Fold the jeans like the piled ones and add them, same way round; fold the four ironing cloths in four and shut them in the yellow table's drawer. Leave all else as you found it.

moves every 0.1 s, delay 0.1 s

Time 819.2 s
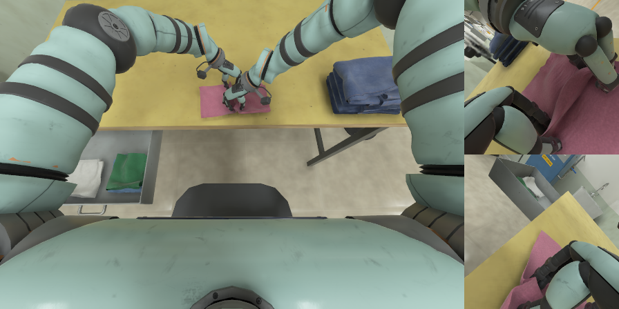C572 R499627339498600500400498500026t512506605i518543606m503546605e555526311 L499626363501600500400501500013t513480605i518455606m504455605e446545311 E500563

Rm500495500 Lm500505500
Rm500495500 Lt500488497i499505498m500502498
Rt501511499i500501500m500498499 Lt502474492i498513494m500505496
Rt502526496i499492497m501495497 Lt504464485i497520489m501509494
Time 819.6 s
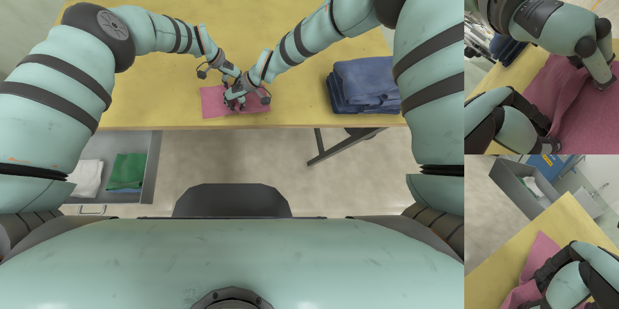C572 R499627339498600500400498500020t512507605i517538604m503541605e555526310 L499626363501600500400501500007t513480605i518461605m504461605e446544311 E500563

Rt503538490i498484491m501491494 L500501499t504466484i497521487m501509495
Rt504538487i497481489m501489494 Li497521487m501509495
Rt504530488i497483489m501489495 Lt504466483i496522486m501509495
Li496522486
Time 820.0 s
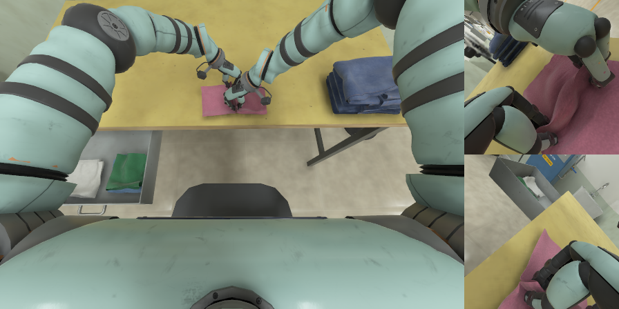C572 R499627339499600500400499500001t512523603i517535603m504537603e555526310 L499627363501600500400501500000t513473604i518461604m503462604e446544311 E500563

R500502498t504531487 Lm501510494
Lt504466483
Rt504532486
Ri497482488 Lm501511494
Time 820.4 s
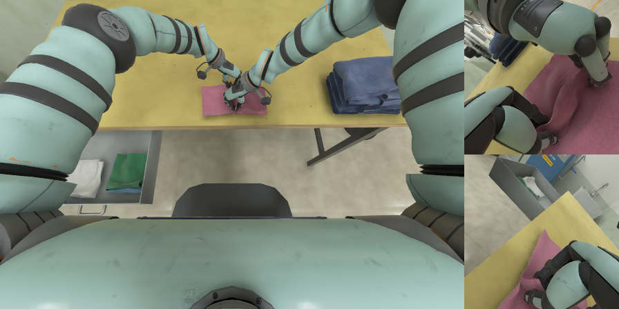C572 R499627339498600500400498500000t512523603i517535603m504536604e555526310 L499627363502600500400502500000t513473604i518461605m504462604e446544311 E500563

Rt504532486 L499502499
R500501499
L499501498t504466483
R500502499t504532486
